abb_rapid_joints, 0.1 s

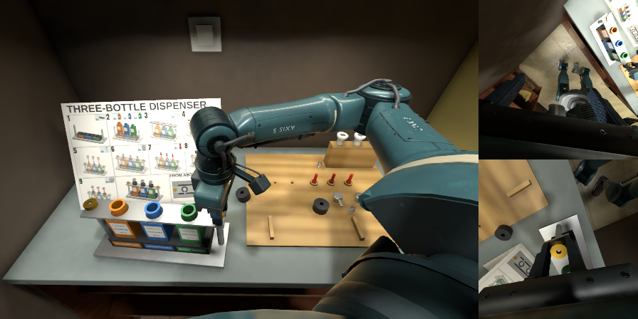R joints 78 52 -84 127 -98 92 33, 354 -178 142, 1 0 -100, -66 75 -1, 27. L joints -10 141 49 89 -36 111 -142, 331 253 542, 0 0 -100, 0 -100 0, 110. Torso joints 458. Base. Head -35 41. Camera 99 -48 543, 61 -43 -66, -58 -82 0
T_ROB_R: MoveAbsJ [78.4,52.2,-83.9,127.1,-98.0,91.7,33.4], vmax, fine, tool0;
T_ROB_R: g_MoveTo 26.8;
T_ROB_L: MoveAbsJ [-10.4,141.0,49.0,89.0,-35.6,111.2,-141.9], vmax, fine, tool0;
T_ROB_L: g_MoveTo 110.0;
Set_torso [457.7];
Set_base [0.0,0.0,0.0];
Set_head [-35.2,41.3];

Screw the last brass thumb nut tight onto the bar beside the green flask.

T_ROB_R: MoveAbsJ [77.5,51.8,-83.1,127.4,-98.4,92.4,63.5], vmax, fine, tool0;
T_ROB_R: g_MoveTo 21.4;
T_ROB_L: MoveAbsJ [-10.4,140.9,48.9,89.3,-35.6,111.1,-141.8], vmax, fine, tool0;
Set_torso [458.7];
Set_base [-0.2,-0.1,0.0];
Set_head [-35.0,41.3];
